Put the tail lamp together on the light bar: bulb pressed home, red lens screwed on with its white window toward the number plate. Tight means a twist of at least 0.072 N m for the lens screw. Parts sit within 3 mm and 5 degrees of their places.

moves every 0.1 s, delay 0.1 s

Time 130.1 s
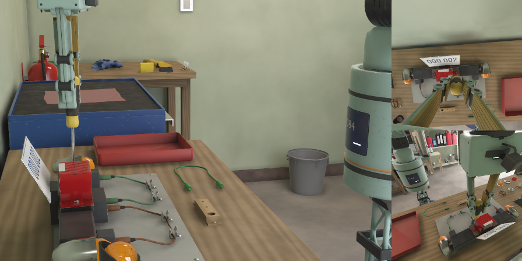C513 R439547527500600500486500599032e527403579

R500508500500498500500
R500506500500520500500
R500503501500535500500
R500503501500541500500
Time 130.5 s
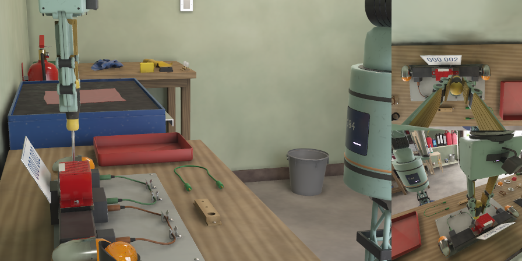C513 R439549527500600500507500600032e527404578

R500503501500542500500
R500503500500542500500
R500503500500542500500
R500503500500542500500
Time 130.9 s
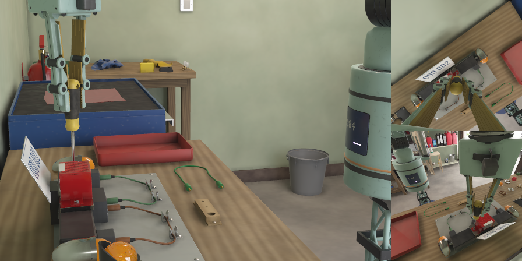C513 R438549528500600500563500578032e527404578

R501503501500542501500
R500503501500542500500
R500503500500542500500
R500503500500542500500
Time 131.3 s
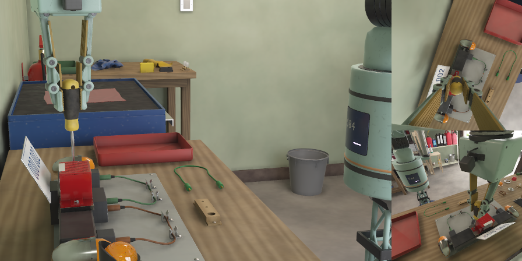C513 R439549528500600500596500528032e527404578

R501503500500542501500
R501503501500542501500
R500503501499542500500
R500503500499542500500
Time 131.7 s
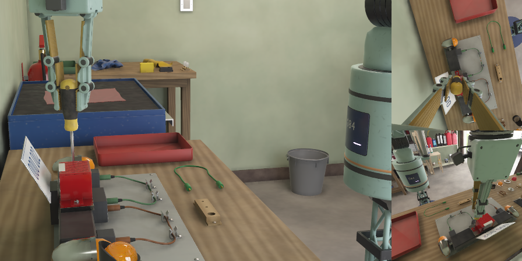C513 R439549528500600500595500468032e527404579

R500503500500543500500
R501503499500542500500
R501503500500542501500
R500503500500542500500
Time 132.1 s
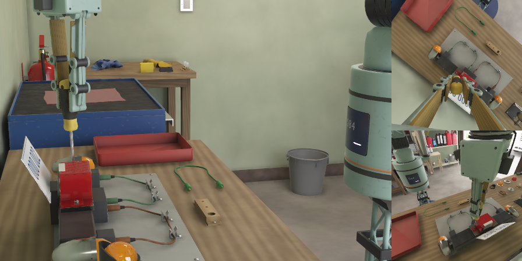C513 R439549528500600500559500419032e527404578

R500503500500542500500
R500504500500542500500
R501504500500542501500
R500504500500542500500
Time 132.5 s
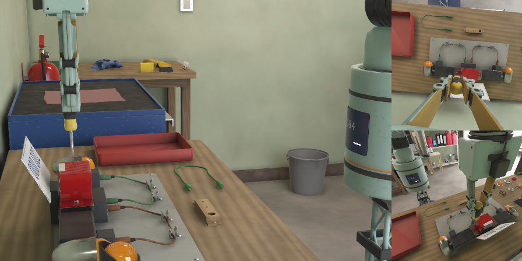C513 R439549528500600500502500400032e527404578

R500504499500542500500
R500504500500542500500
R501504500500542500500
R500504500500543500500
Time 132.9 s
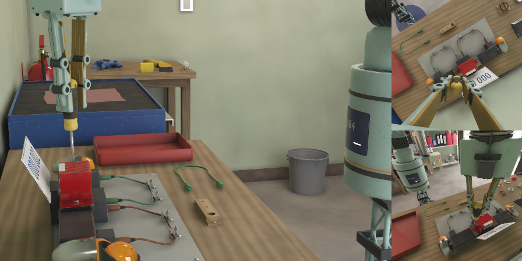C513 R439549528500600500444500417032e527404578

R500504499500542500500
R500504499500542500500
R500504500500542500500
R500504500499535500500
